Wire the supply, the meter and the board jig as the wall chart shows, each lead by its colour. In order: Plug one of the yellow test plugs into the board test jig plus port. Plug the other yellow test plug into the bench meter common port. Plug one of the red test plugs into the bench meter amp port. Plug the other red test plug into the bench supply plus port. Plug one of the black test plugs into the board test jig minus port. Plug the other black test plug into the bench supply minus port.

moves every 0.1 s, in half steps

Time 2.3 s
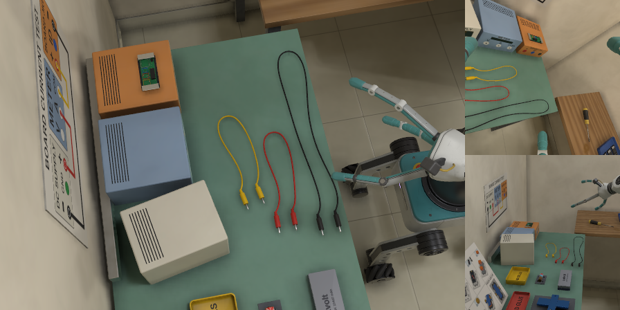C569 R551745356426544552545475586175t500404700i583548700m417548700e604674402

R503498499t500502500i498499500m502499500
Rt500506500i494497501m506497501
Rt500524505i478487506m522487506
Rt500526506i477487506m523487506
Rt500527504i477487504m523487504
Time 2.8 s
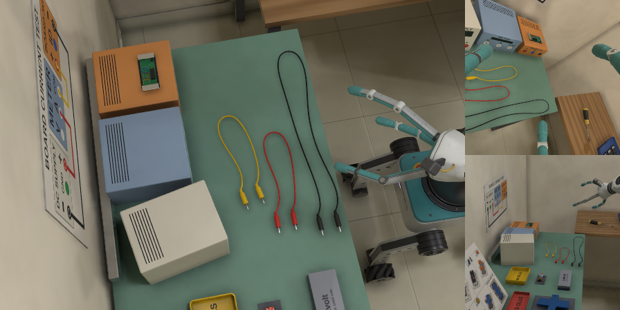C569 R551745356426544552545475586134t500427704i563537705m437537705e604674402

Rt500527502i477487502m523487502
Rt500527501i477487501m523487501
Rt500526498i477487499m523487499
Rt500526497i480488498m520488498
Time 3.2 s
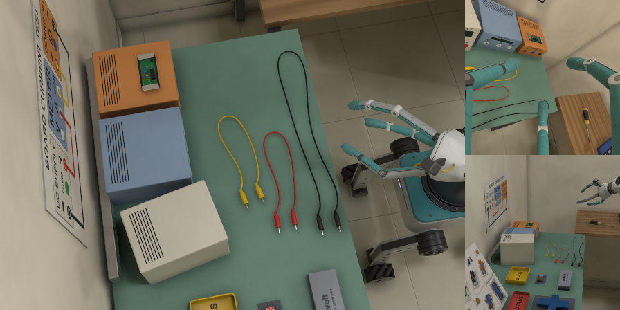C569 R551745356426544552545475586064t500463706i534520706m466520706e604674402

Rt500526495i485491497m515491497
Rt500525493i490494496m510494496
Rt500524492i493496496m507496496
R502498501t500524490i495497496m505497496
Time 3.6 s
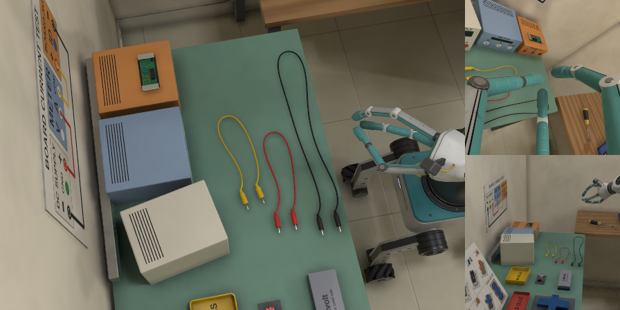C569 R551745356426544552545475586014t500498697i516509702m484509702e604674402

Rt500523489i497498498m503498498
Rt500522487
Rt500521486
Rt500519485
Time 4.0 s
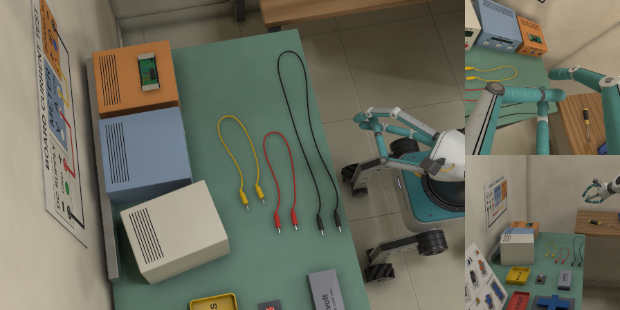C569 R551745356426544552545475586026t500526683i513508700m487508700e604674402

R504498499t500518484
R504496499t500515484
Rt500510486
Rt500505491
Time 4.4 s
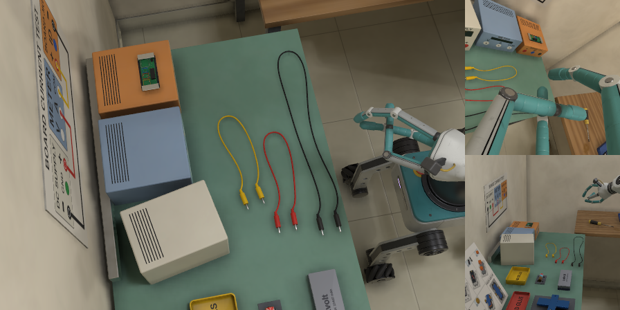C569 R552744356426544552545475586042t500551659i513508700m487508700e604674402

hold
hold
R498504499497496503500e487502506
R492510497492492504500e471504515
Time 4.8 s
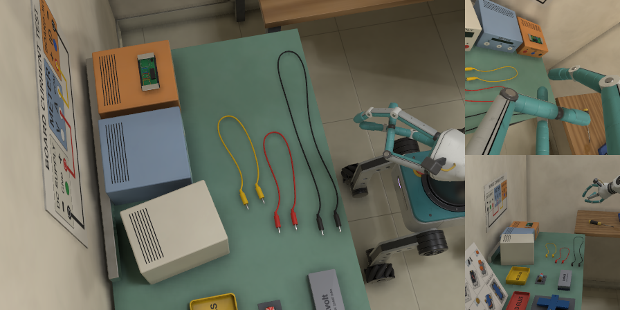C569 R551745356426543551544476586043t500553655i513508700m487508700e604674402

R481520495485488505500e452508527
R470528494476484506500e448508537
R458538491470480506500
R450544491466476507500
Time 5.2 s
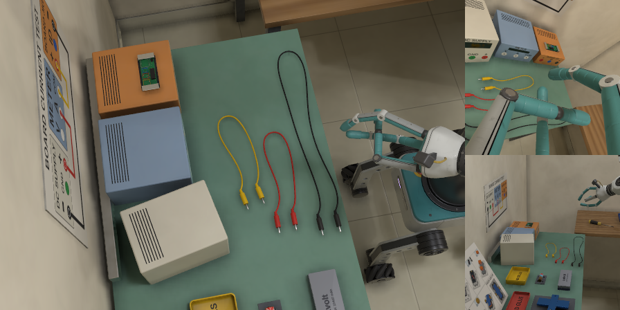C569 R545750354420547537537489592043t500553655i513508700m487508700e596675408

R446548489461476507500
R442550490458476504500
R438552488457476501500
R436554488456478499500
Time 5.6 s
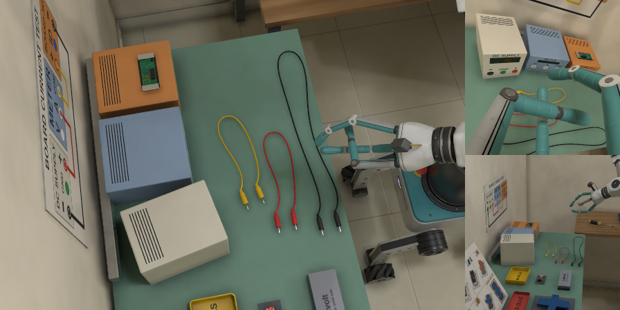C569 R535759350415551515524512596043t500553655i513508700m487508700e587676418

R438556488456480499500
R442556485455480496500
R444558484455480494500e427544573
R446558485456480493500
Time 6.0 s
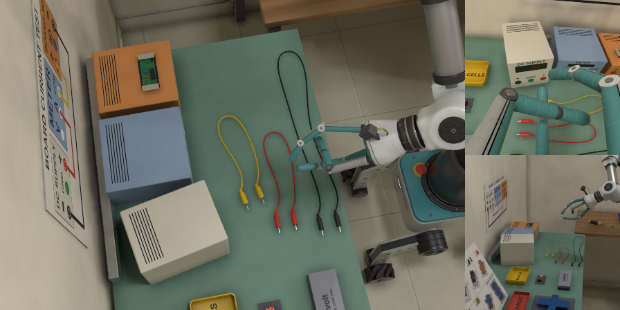C569 R524769347416553492514537592043t500553655i513508700m487508700e575682429

R450558484457482491500
R454558486455482490500
R458558487455482490500
R461558490455482490500
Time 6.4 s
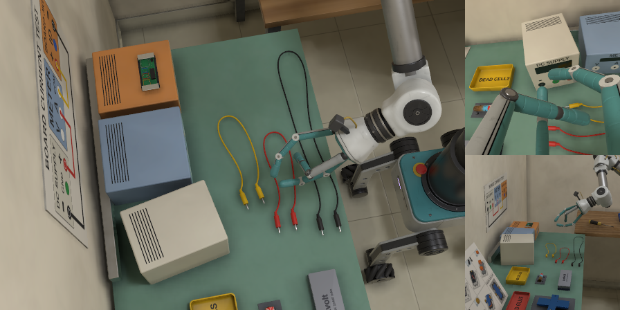C569 R516779343421553470508558581043t500553655i513508700m487508700e562694442

R466558494456482493500
R470558500456482493500
R474558508456480493500
R475558516456478493500
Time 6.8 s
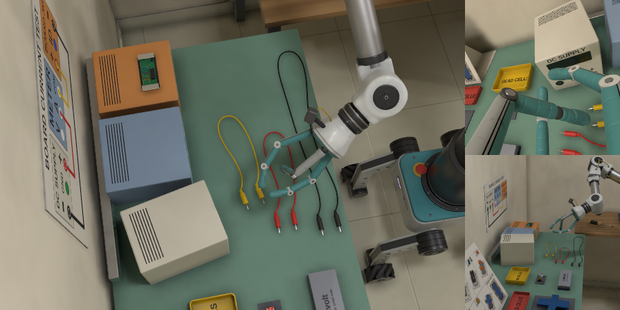C569 R511788342428547449504577564043t500553655i513508700m487508700e551713458

R476562530460474494500
R478566543465468496500
R480568555477462498500
R482568562489456500500
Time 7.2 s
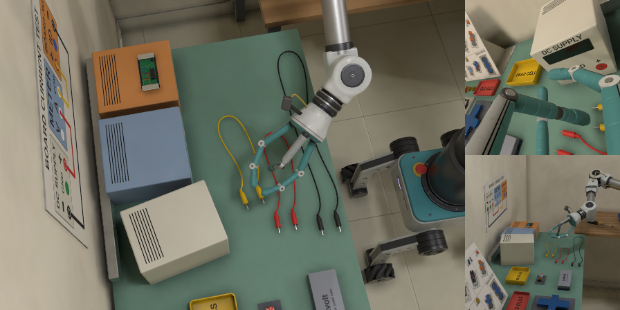C569 R508799348440538429497587549043t500553655i513508700m487508700e549737480

R483562558504454499500
R484556551513454498500
R485546541519454494500
R487538536522456491500
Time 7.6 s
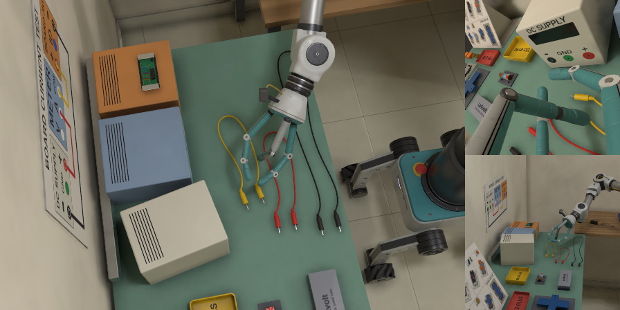C569 R506808355457542420486585552043t500553655i513508700m487508700e556746495

R490528533524458487500
R491522531525460484500
R494516530524460481500
R494514528523462478500
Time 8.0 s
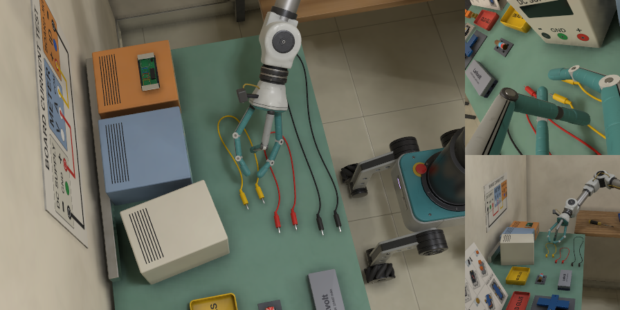C569 R506814361484557419479578559043t500553655i513508700m487508700e556740495

R495510526523462478500e483480464
R495508526523466477500e478488456
R494504523521468478500e478498456
R495504519521474478500e478506456
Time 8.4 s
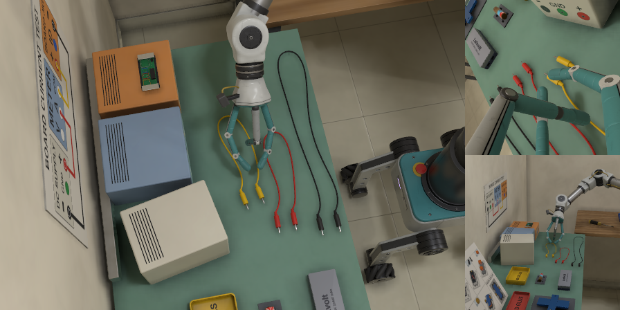C569 R506817366507567426477573564043t500553655i513508700m487508700e553737488

R496504516518478481500e479512458
R498506512516484485500e478518460
R499504508512488490500e485516471
R500502506509492493500e489516479
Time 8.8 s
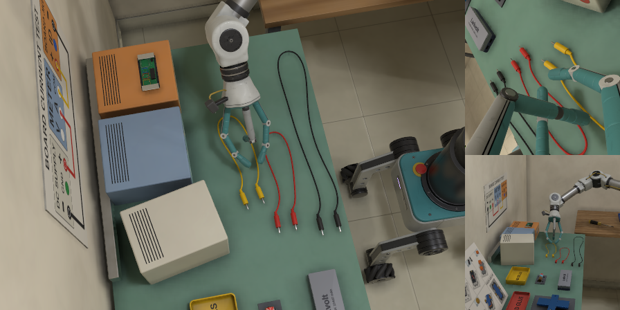C569 R506818369520572433477570568043t500553655i513508700m487508700e550739482

hold
R502498501503498497500
R503500499
hold
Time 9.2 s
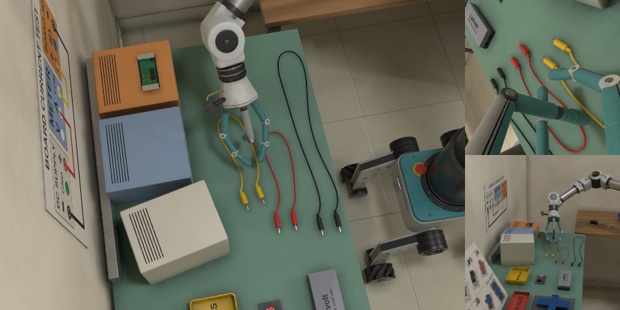C569 R506818369522573435477569569043t500553655i513508700m487508700e549739480

hold
hold
R497506490
R492514480500498500500
R485528465
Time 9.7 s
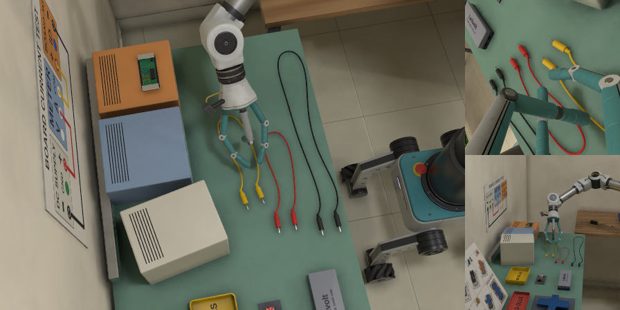C569 R505819368522573435477569569043t500553655i513508700m487508700e548740479

R481538453500496500500
R479546446499496502500
R477548445499496502500
R481548453
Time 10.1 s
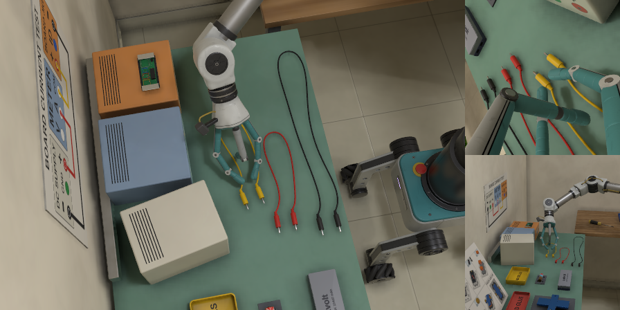C569 R501827360524572435476569568043t500553655i513508700m487508700e545747469

R486542461
R492534474
R497526486
R500516494
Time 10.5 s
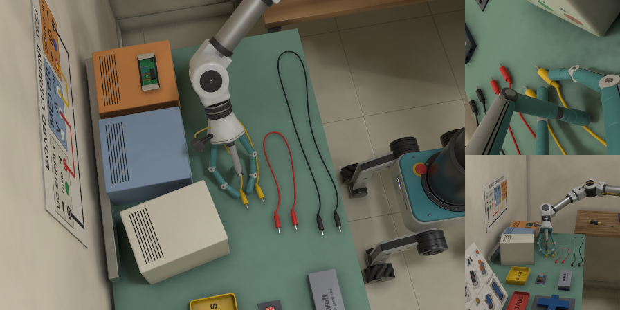C569 R499833355524572435475569568043t500553655i513508700m487508700e543752463

hold
hold
R503496499502498501500
hold
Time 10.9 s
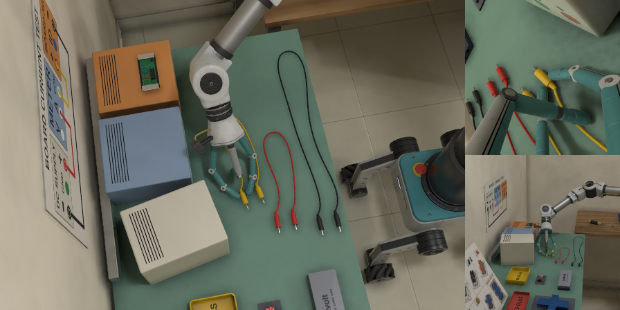C569 R499834355524572435475569568043t500553655i513508700m487508700e543753463

hold
R503498499500500500500
Ri495497500m505497500
hold
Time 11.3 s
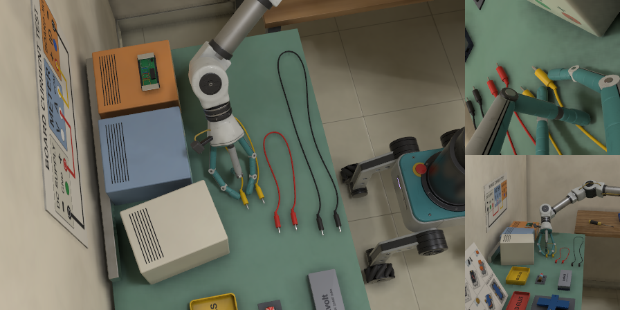C569 R499834355524573436475569568041t500553655i512507700m488507700e543753463

Ri495497500m505497500
Ri494498500m506498500
Ri494498500
Ri492499499m508499499
